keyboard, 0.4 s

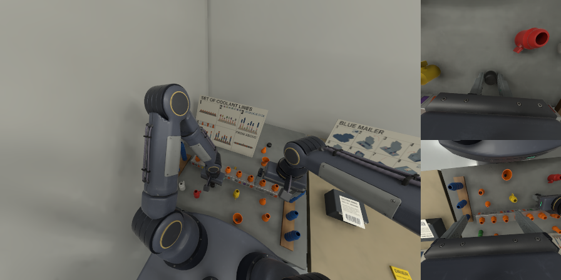R 227 499 202, 0 100 0, -92 0 40, 110. L 12 726 318, 0 100 0, -92 0 40, 30. Base. Camera 742, 0 75 66, 100 0 0

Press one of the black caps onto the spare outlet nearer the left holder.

L> d1 r25 w1 x30
